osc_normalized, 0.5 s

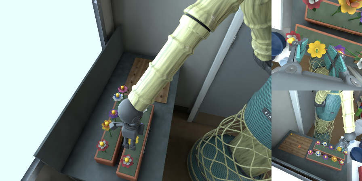R 769 -71 212, 1 0 -100, -48 -88 -1, 65. Base. Camera 808 222 912, -13 -62 -78, -97 22 -2

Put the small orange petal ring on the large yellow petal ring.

[-0.088, -0.252, 0.265, -0.001, -0.001, 0.024, 0.17, 0.000, 0.000, 0.000]
